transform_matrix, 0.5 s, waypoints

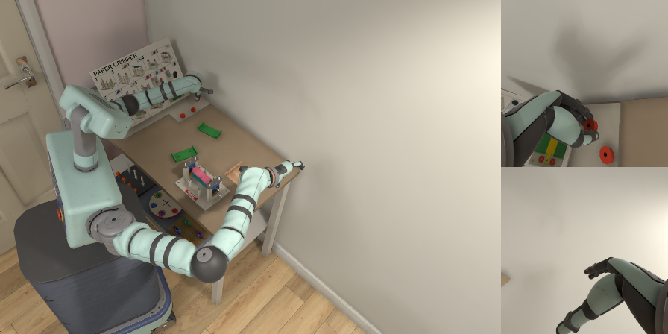R 647 -238 314, 47 7 -88, 87 13 48, 81, tips 13 -10 103, 18 89 104, 3 90 105. L 611 480 66, 0 1 -100, -42 -91 -1, 16, tips 12 -24 105, 20 -53 106, 5 -52 105. Base. Camera 82 -863 1363, 34 52 -78, 89 -45 9
right matrix: -0.150 0.868 0.474 0.647 0.989 0.133 0.070 -0.238 -0.002 0.479 -0.878 0.314; gripper: 0.081; thumb: 0.013 -0.010 0.103; index: 0.018 0.089 0.104; middle: 0.003 0.090 0.105
left matrix: 0.909 -0.417 0.003 0.611 -0.417 -0.909 0.005 0.480 0.001 -0.006 -1.000 0.066; gripper: 0.016; thumb: 0.012 -0.024 0.105; index: 0.020 -0.053 0.106; middle: 0.005 -0.052 0.105
base: 0.000 0.000 0.000

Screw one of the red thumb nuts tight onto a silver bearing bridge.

right matrix: -0.150 0.868 0.474 0.648 0.989 0.133 0.069 -0.238 -0.003 0.479 -0.878 0.313
left matrix: 0.705 -0.709 -0.003 0.594 -0.709 -0.705 -0.001 0.397 -0.001 0.003 -1.000 0.088; gripper: 0.001; thumb: 0.014 -0.036 0.102; index: 0.019 -0.045 0.104; middle: 0.005 -0.049 0.103
